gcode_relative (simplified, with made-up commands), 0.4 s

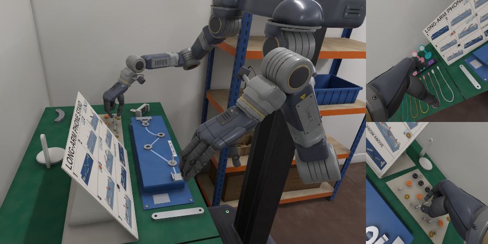R 523 -248 90, -1 1 -100, 93 36 0, 6, tips 15 32 125, 16 62 125, 6 44 75, -10 40 66, -21 39 59. L 337 397 279, 0 0 -100, -100 0 0, 96, tips 15 12 123, 21 -106 124, 4 -106 125, -13 -107 122, -28 -104 102. Base. Camera 528 809 613, -25 -85 -47, -97 25 6

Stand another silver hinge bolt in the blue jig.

T1 G91 G1 X4.1 Y-7.0 Z-12.7 A-0.3 B0.0 C-0.5 S5.4
